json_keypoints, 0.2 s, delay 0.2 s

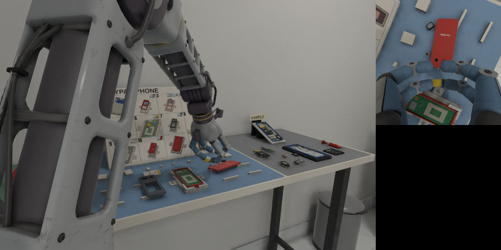R 938 25 55, 38 -8 -92, -30 -95 -4, 10, tips 18 -15 129, 18 11 128, -18 18 130, -18 -17 131. Base. Camera 279 -164 323, 90 37 -23, 38 -92 0
{"arm": {"points": [891.6, 34.5, 165.2, 942.4, 39.1, 55.5, 933.1, 10.2, 54.2], "thumb": [18.4, -15.4, 128.9], "index": [18.4, 11.0, 127.7], "middle": [-18.4, 17.8, 130.5], "ring": [-18.4, -17.2, 130.6]}, "base": [0.0, 0.0, 0.000]}

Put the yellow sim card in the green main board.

{"arm": {"points": [829.4, 78.8, 151.9, 878.3, 60.6, 42.8, 858.6, 38.1, 41.9], "thumb": [18.4, -15.4, 128.8], "index": [18.4, 10.4, 127.9], "middle": [-18.4, 11.7, 127.4], "ring": [-18.4, -11.2, 127.6]}, "base": [0.0, -0.1, 0.000]}
